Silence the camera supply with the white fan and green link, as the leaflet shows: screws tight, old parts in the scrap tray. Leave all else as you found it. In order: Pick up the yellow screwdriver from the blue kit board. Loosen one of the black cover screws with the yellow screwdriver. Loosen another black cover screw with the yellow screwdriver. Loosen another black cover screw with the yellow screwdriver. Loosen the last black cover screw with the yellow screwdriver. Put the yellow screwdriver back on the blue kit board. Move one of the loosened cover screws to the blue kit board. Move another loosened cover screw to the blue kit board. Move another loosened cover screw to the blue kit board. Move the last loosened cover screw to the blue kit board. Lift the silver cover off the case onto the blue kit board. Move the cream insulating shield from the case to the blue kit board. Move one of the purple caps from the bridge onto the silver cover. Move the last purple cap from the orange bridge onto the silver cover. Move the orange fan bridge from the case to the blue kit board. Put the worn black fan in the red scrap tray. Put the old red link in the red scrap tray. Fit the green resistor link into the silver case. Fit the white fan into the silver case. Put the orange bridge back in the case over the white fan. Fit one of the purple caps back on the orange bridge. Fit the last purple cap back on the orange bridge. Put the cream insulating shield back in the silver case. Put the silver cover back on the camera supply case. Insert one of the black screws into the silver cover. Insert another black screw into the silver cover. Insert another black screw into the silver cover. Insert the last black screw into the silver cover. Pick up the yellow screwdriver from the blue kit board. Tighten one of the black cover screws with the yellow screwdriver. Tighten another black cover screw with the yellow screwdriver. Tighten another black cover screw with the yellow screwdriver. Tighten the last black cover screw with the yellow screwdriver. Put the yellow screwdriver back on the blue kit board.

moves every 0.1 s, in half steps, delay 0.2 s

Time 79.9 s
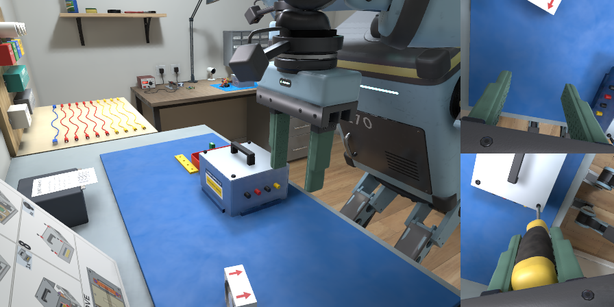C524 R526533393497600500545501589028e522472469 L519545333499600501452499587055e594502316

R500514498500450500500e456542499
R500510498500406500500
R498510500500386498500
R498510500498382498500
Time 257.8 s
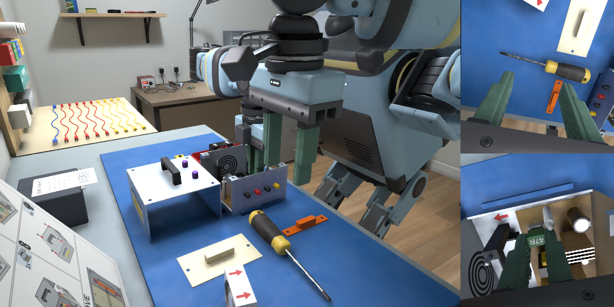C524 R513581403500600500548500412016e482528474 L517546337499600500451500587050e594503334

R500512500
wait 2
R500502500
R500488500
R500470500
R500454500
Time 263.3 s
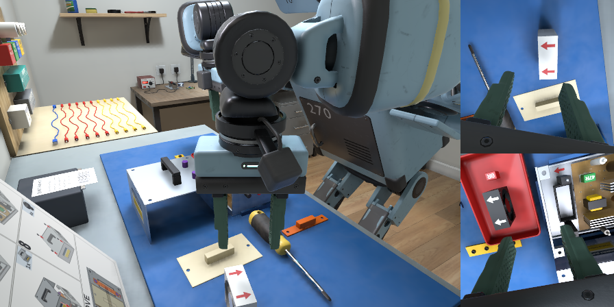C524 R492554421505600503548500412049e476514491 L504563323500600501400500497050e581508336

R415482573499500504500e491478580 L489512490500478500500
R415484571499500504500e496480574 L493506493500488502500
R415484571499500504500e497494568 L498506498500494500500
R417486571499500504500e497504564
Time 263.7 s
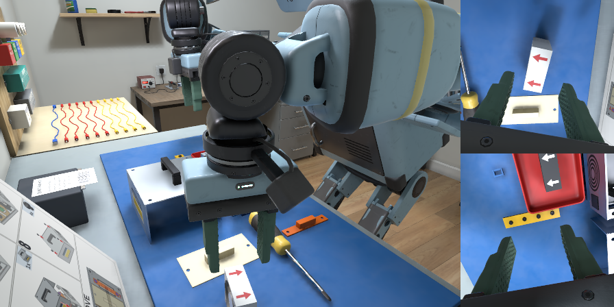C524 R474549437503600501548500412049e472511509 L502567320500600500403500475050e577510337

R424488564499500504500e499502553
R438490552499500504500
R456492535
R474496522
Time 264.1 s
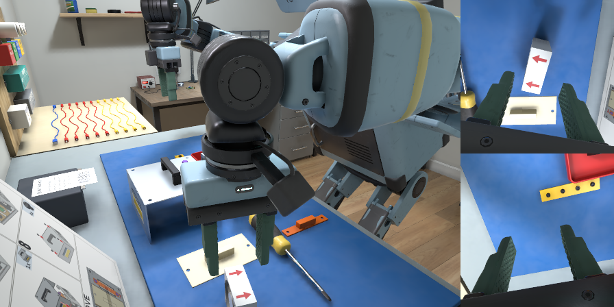C524 R456546452501600500548500412049e472511523 L501567319500600500404500473050e577510337

R488498510
hold
hold
hold
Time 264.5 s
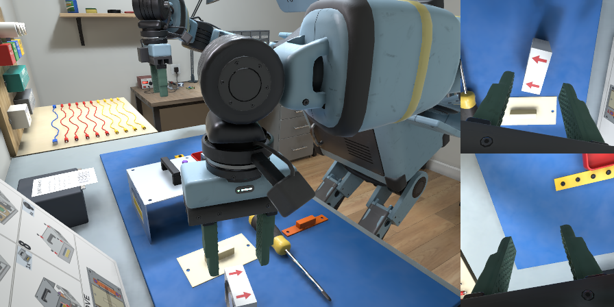C524 R451545456500600500548500412049e472511527 L502567319500600500404500474050e577510337

hold
hold
L502500500
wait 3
L500512500500502500500
L500528502
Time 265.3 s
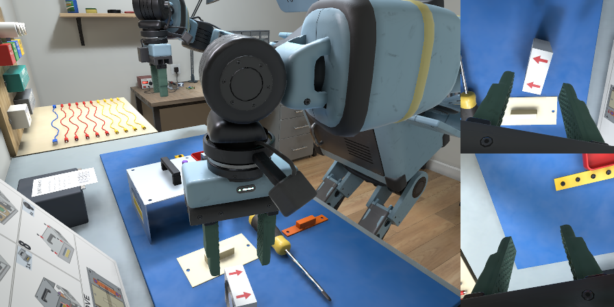C524 R451545456500600500548500412049e472511527 L502567319500600500404500474050e577510337

L500542502500502500500
L500550500
L500546500
L500532500
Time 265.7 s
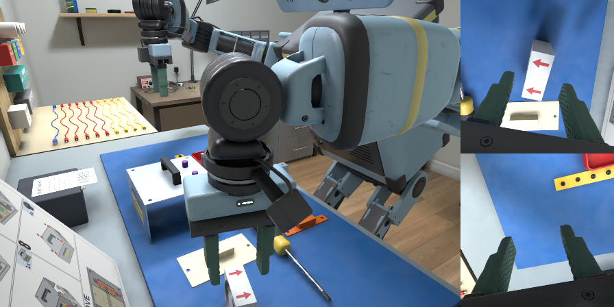C524 R451545456500600500548500412049e472511527 L502572320500600500403500475050e577513336

L500516500
hold
L500500500
L500500500500500500460
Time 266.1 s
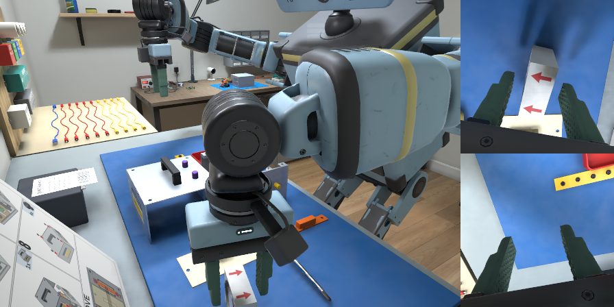C524 R451545456500600500548500412049e472511527 L502580320500600500403500475050e577516336

L500500500500500500460
L500500500500500500460
hold
hold
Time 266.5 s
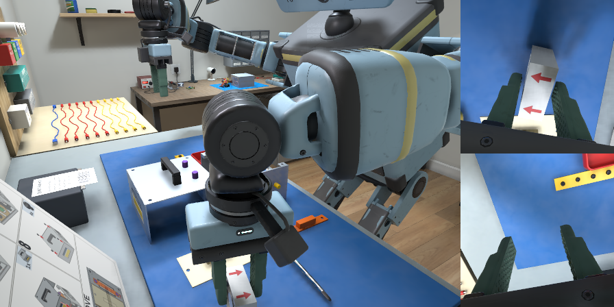C524 R451545456500600500548500412049e472511527 L502580320500600500403500475027e577516336

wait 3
L500486500
L500472502500498500500
L501456520500488500500e503468507
L501446541500476500500e507462507
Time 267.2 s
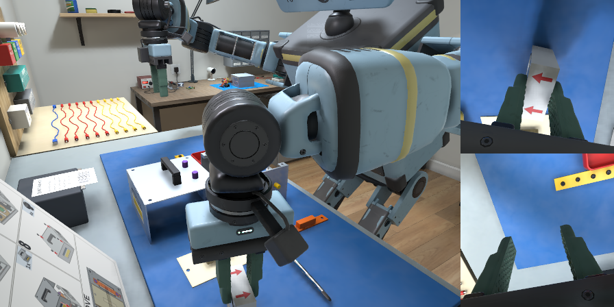C524 R451545456500600500548500412049e472511527 L502579320500600500403500475024e577516336

L500446561500464500500e509462508
R500500500 L499454577500454500500
L499458589500446500500
L500462595500442498500
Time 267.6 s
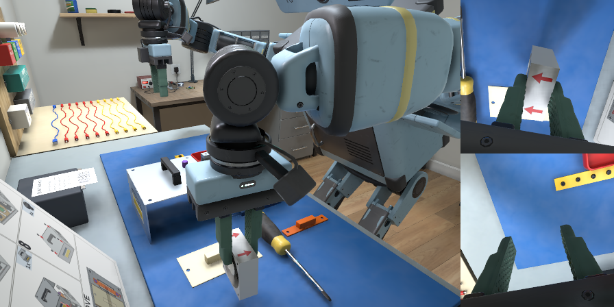C524 R451545456500600500548500412049e472512527 L502568328499600500409499459024e579508337

L500464597500442498500e491476515
L500466597500442500500e489480514
L500470597500440500500e486470522
L498474597500440500500e482474523
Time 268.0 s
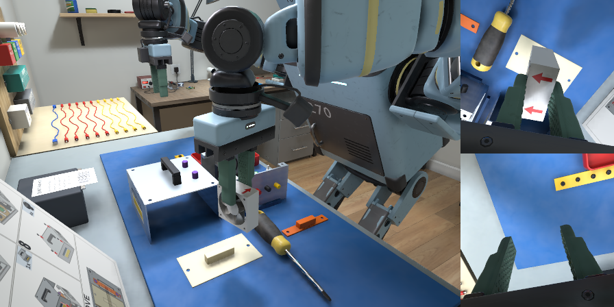C524 R451545456500600500548500412049e472512527 L502560349500600500434500425024e579501340

L498478597502440500500e478482523
L498480597502440500500e475478528
L500482597500440500500e471482530
L500488597500440500500e469488529
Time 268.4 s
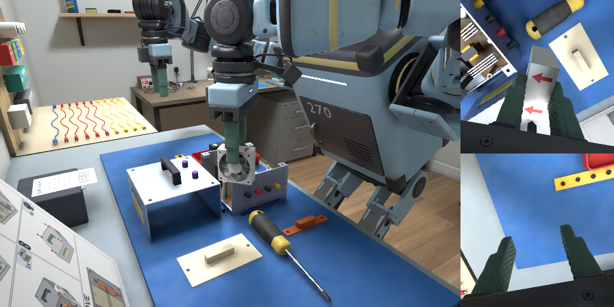C524 R451545456500600500548500412049e472512527 L501554370499600500474500404024e575496345

L500494595500442500500e466486535
L499500593500444500500e462494534
L498512583500448500500e464498532
L499528567502456500500
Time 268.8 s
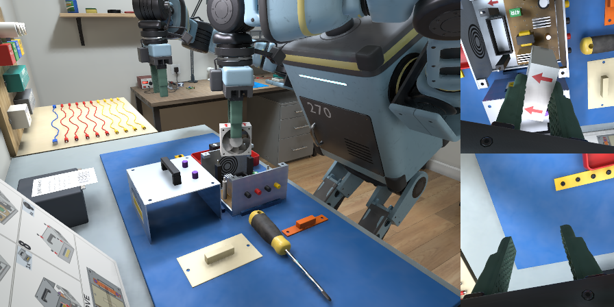C524 R451545456500600500548500412049e472512527 L501551392499600500518500402024e568492352

L499548542502474500500
L499566518500488500500
L499574504
L500572502
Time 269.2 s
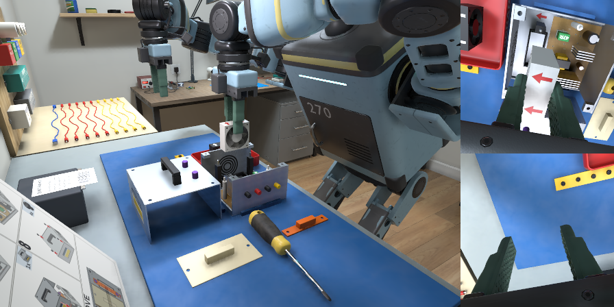C524 R451545456500600500548500412049e472512527 L501557407499600500547500412024e561492358

L500556502
L500536500
L500516498
hold
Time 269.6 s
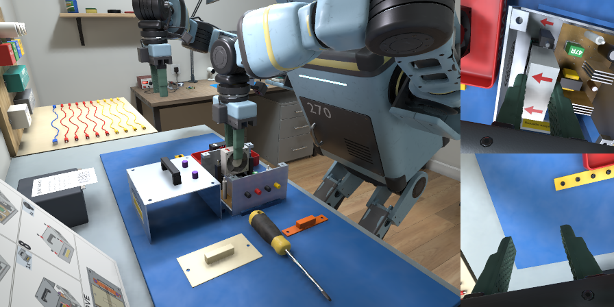C524 R451545456500600500548500412049e472512527 L501572408499600500549500413024e557499358

hold
hold
L500506502
L500512502
L500516502500502500500
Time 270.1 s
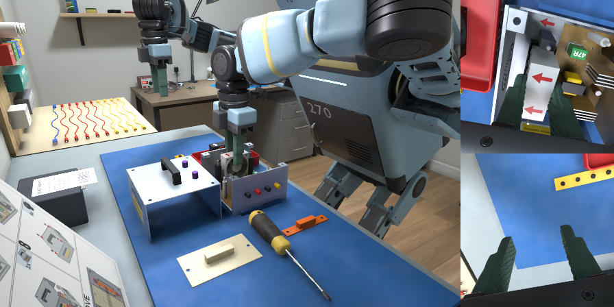C524 R451545456500600500548500412049e472512527 L501574407499600500549500413024e557500357

L500518502
L500518502502500500500e498504500
L500514500e498504500
L500508500e498504500
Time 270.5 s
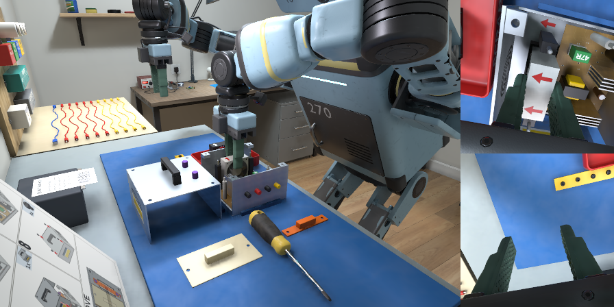C524 R451545456500600500548500412049e472512527 L501578408499600499549500413024e556501357

Le500500500
hold
hold
L500512502
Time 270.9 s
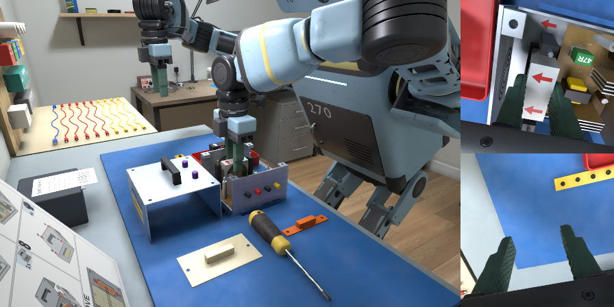C524 R452545456500600500548500412049e472512527 L501579408499600500549500413024e556501358

L500520502
L500526502
L500532500
L500534500
hold
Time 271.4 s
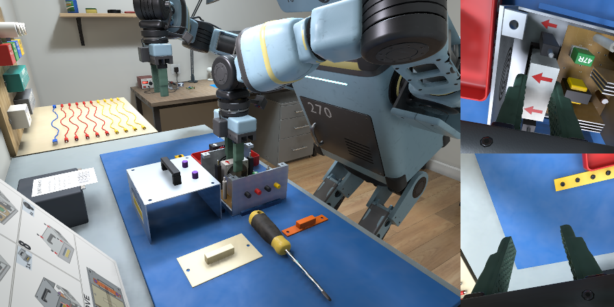C524 R452545456499600500548500412049e472512527 L501579408499600500549500413024e555501358

hold
L500524502
L500514502
L500506502
L500498502
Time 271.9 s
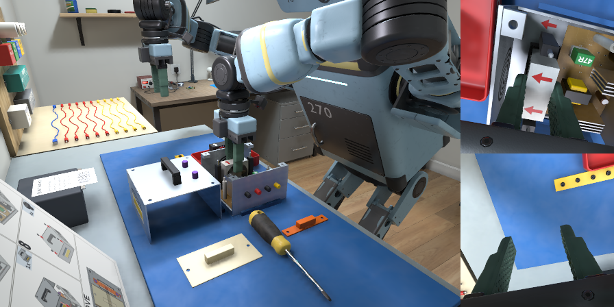C524 R452545456500600500548500412049e472512527 L501579408499600500549500413024e555501358

L500496502
hold
hold
L500496502500500498512
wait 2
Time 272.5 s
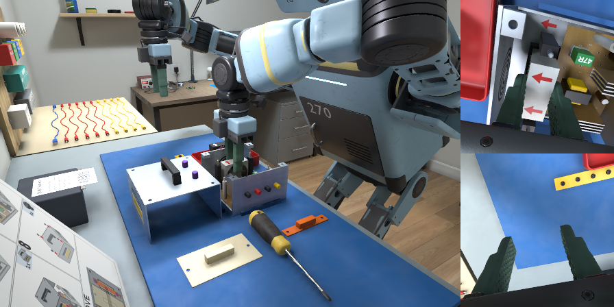C524 R451545456500600500548500412049e472512527 L501579408499600500549500413024e555501358

hold
L500494498
L500482498
L500462500
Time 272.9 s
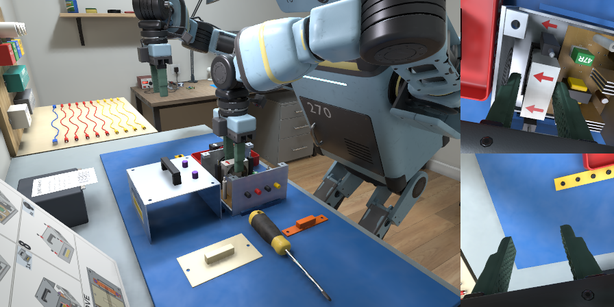C524 R451545456500600500548500412049e472512527 L501579408500600500549500413036e555501358

L502440500
L505436497500508500494
L510450489500522500500
L515466484500536500500
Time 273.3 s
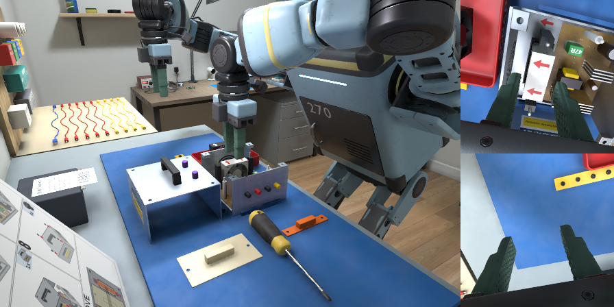C524 R451545456500600500548500412049e472512527 L501568408500600500548500412036e557498358

L520478479500548500500
L524488476500560500500e527504472
L531494471500570500500e532508469
L534496465500580500500e535516463
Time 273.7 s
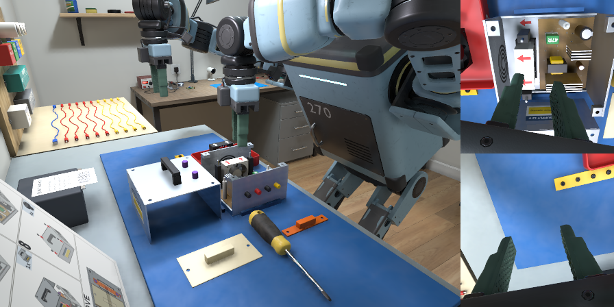C524 R451545456500600500548500412049e472512527 L505561404499600500519500402030e562496354

L539498462500590500500e537524460
L539502462500594500500e539526460
L541506460500596500500e541528462
L541508460500596500500e542528465
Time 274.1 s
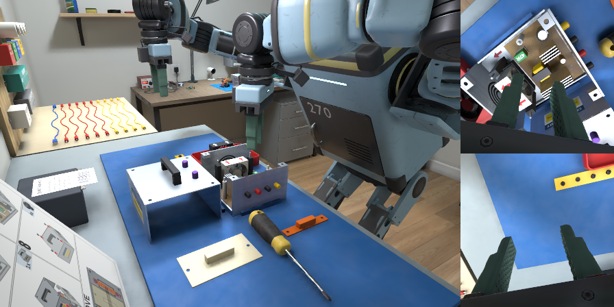C524 R451545456500600500548500412049e472512527 L513561396499600500457500410030e570499346

L541510460500596500500e542528469
L539514462500596498500e544528469
L539516462500596500500
L539516462500594500500
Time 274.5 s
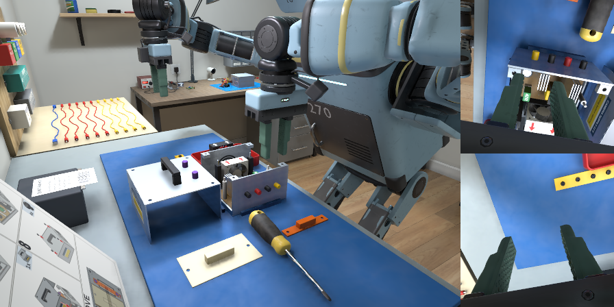C524 R451545456500600500548500412049e472512527 L522563387499600501408499462030e580506338

L541520462498594500500
L539522464498590500500e548526480
L534524465500584500500e547522484
L529526470500574498500
